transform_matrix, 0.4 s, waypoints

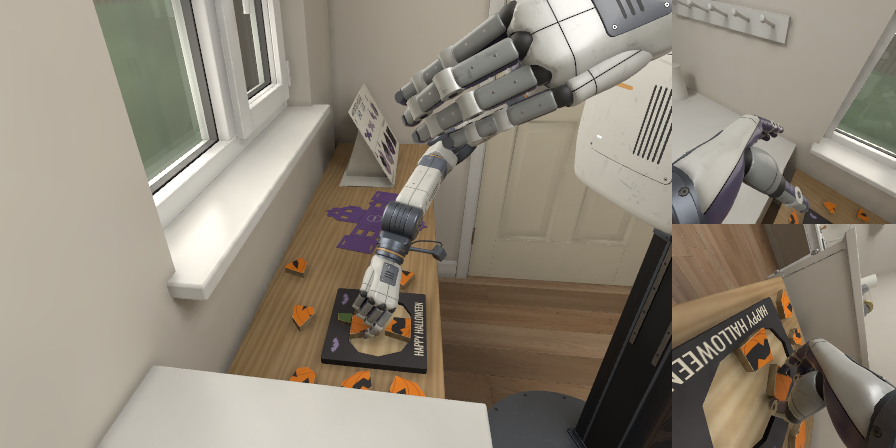R 499 -111 746, 47 -7 -88, 17 99 1, 28, tips 14 16 124, 15 74 126, 7 43 69, -10 41 62, -22 40 55. L 473 170 1268, 38 -66 -65, -89 -44 -8, 96, tips 15 12 123, 21 -106 124, 4 -106 125, -13 -107 122, -28 -104 102. Base. Camera 627 504 1355, -11 -85 -51, -99 15 -5
right matrix: -0.867 0.170 0.468 0.499 0.155 0.985 -0.071 -0.111 -0.473 0.011 -0.881 0.746; gripper: 0.028; thumb: 0.014 0.016 0.124; index: 0.015 0.074 0.126; middle: 0.007 0.043 0.069; ring: -0.010 0.041 0.062; little: -0.022 0.040 0.055
left matrix: 0.235 -0.894 0.381 0.473 -0.607 -0.442 -0.661 0.170 0.759 -0.076 -0.646 1.268; gripper: 0.096; thumb: 0.015 0.012 0.123; index: 0.021 -0.106 0.124; middle: 0.004 -0.106 0.125; ring: -0.013 -0.107 0.122; little: -0.028 -0.104 0.102
base: 0.000 0.000 0.000

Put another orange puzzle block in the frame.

right matrix: -0.868 0.170 0.467 0.501 0.155 0.985 -0.071 -0.111 -0.473 0.011 -0.881 0.745; gripper: 0.025; thumb: 0.015 0.017 0.124; index: 0.015 0.073 0.126; little: -0.021 0.040 0.055
